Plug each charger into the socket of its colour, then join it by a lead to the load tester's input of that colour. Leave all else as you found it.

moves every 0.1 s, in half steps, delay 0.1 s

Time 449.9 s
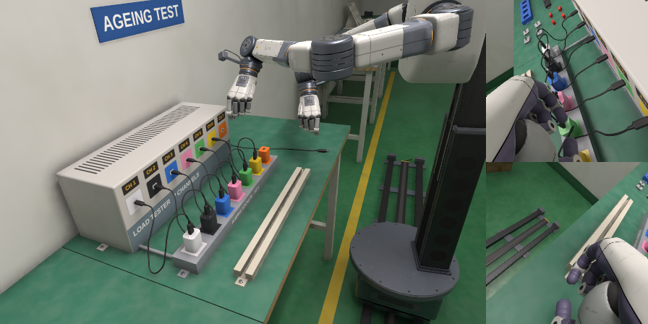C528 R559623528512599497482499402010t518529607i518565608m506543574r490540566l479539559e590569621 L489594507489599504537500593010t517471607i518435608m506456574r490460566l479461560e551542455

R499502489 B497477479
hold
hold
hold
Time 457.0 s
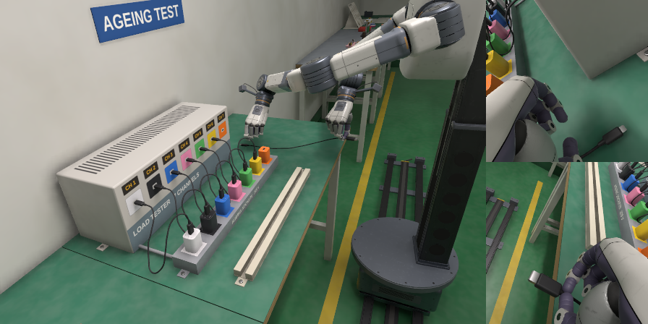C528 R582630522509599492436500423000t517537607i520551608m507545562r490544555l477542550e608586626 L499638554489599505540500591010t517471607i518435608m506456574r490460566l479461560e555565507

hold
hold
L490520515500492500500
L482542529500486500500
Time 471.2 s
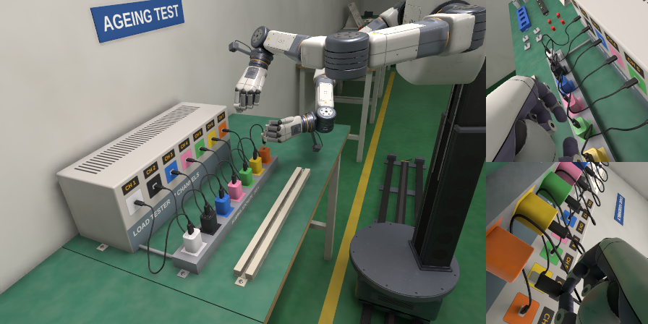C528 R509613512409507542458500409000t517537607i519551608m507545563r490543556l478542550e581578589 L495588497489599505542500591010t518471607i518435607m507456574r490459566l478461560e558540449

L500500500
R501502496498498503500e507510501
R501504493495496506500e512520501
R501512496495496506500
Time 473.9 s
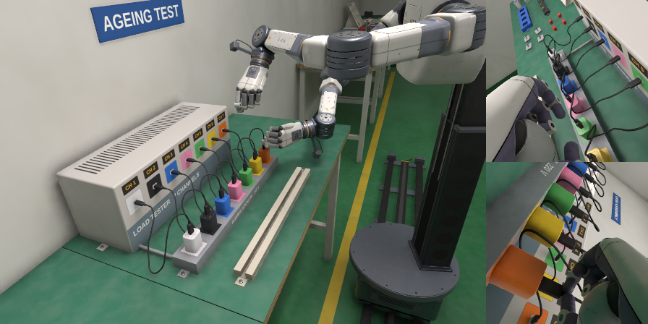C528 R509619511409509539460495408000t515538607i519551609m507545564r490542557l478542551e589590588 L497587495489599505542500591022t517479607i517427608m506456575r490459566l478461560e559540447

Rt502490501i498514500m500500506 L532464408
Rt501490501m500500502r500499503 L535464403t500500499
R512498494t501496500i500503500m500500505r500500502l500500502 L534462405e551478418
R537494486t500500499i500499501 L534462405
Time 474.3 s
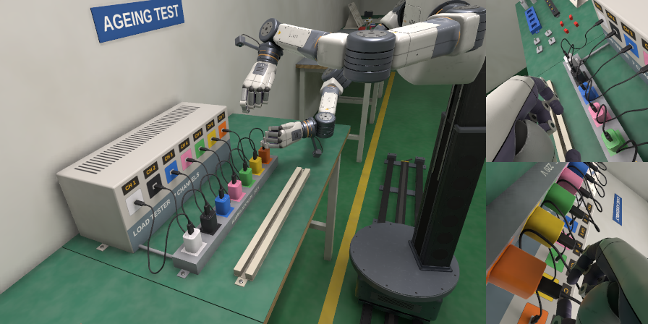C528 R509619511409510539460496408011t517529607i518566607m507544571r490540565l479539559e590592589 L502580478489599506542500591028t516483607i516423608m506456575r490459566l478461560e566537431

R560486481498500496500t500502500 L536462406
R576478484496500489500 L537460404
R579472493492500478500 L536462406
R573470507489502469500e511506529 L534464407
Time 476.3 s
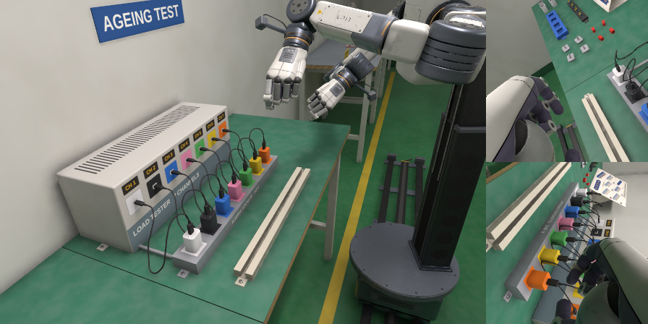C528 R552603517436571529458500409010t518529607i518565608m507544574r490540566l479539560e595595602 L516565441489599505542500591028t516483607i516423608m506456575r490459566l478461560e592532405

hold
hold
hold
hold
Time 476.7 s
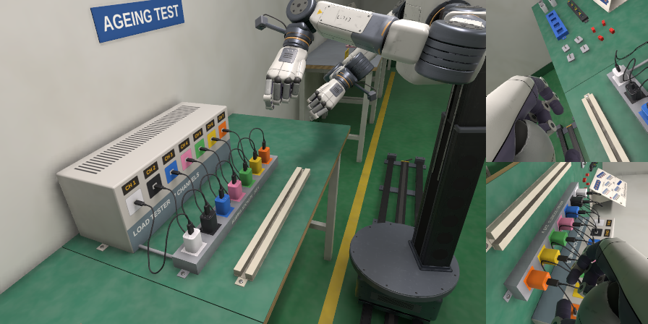C528 R552603517436571529458500409010t518529607i518565608m507544574r490540566l479539560e596595602 L516565441489599505542500591028t516483607i516423608m506456575r490459566l478461560e592532405

done
